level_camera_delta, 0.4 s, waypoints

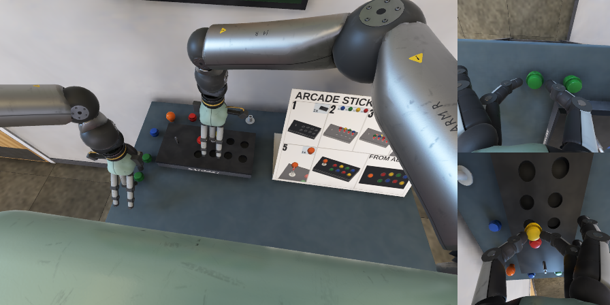R -41 578 407, -1 100 0, -14 0 -99, 19, tips 0 -19 145, 23 78 145, 0 17 146, -23 78 145. L -296 647 288, 0 100 -1, 15 0 99, 37, tips 0 28 145, 23 -102 129, 0 -26 146, -23 -103 129. Base. Head 8 60. Camera 1477, 0 87 50, 100 0 0

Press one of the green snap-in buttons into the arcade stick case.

R496510513501500500485t500511496i500501499m500480491r500500500 L500500500500500500501t500501500i500500500m500500500r500501500 B500500500 E500499
